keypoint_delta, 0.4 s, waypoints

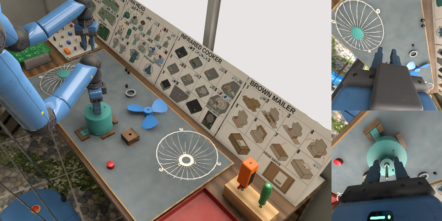R -251 1005 1043, 0 100 0, -28 0 96, 39. L -322 922 1355, 0 100 -1, 100 0 -3, 24. Base. Camera 1131, 2 70 72, 100 -3 0

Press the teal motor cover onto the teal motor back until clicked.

R500489500500500500500500500 L500500500 B500500500
